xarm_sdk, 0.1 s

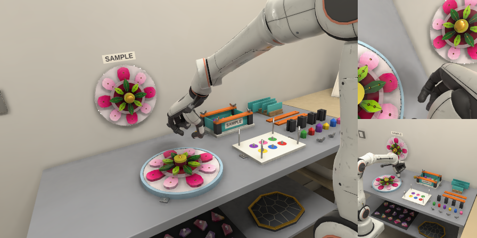R 641 33 68, 13 -24 -96, 86 51 -1, 21, tips 24 36 154, 24 97 156, 9 62 105, -14 57 93, -30 55 84. Base. Camera -64 338 426, 88 -34 -34, -39 -91 -11
arm.set_servo_cartesian([640.8, 32.6, 68.5, -179.4, 15.6, 120.8])
arm.set_gripper_position(133)
arm.move_thumb(24.3, 36.5, 154.3)
arm.move_index(23.8, 96.7, 156.1)
arm.move_middle(8.6, 61.5, 105.2)
arm.move_ring(-14.4, 56.7, 93.2)
arm.move_little(-30.1, 55.5, 84.4)
base.move(0.0, 0.0, 0.0)

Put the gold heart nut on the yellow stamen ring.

arm.set_servo_cartesian([683.6, -2.2, 62.5, -180.0, 14.7, 120.1])
arm.move_thumb(24.3, 36.6, 154.3)
arm.move_index(23.3, 96.6, 156.9)
arm.move_middle(8.3, 61.6, 104.7)
arm.move_ring(-14.6, 56.9, 93.4)
arm.move_little(-29.7, 56.0, 83.7)
base.move(0.0, 0.1, 0.0)
